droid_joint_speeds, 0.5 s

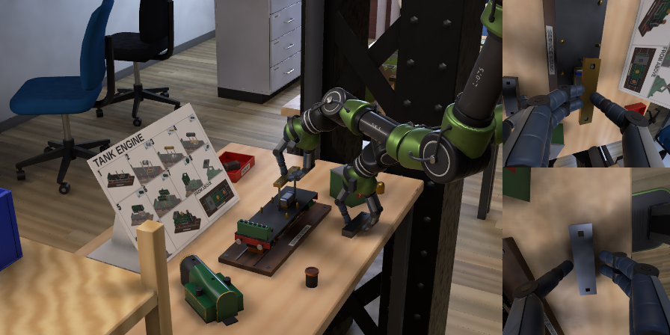R joints -26 -5 84 -27 -48 -135, 450 -79 870, -1 0 -100, -99 10 1, 38, tips 0 -28 145, 12 27 146, -12 27 146. L joints -30 11 83 -35 -47 -136, 608 -6 1005, 29 -1 -96, 96 1 29, 7, tips 0 14 144, 12 -11 145, -12 -11 145. Torso joints 830. Base. Camera -82 1416 1756, 44 -79 -42, -88 -48 -2

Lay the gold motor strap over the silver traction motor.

[0.00, 0.00, 0.00, 0.00, 0.00, 0.00, 0.70, 0.000, 0.000, 0.000, 0.000, 0.000, 0.000, 0.000, 0.000, 0.000, 0.00, 0.03, -0.27, -0.16, 0.19, 0.22, 1.00, 0.000, 0.000, 0.000, 0.000, 0.000, 0.000, 0.000, 0.000, 0.000, 0.000, 0.000, 0.000, 0.000]
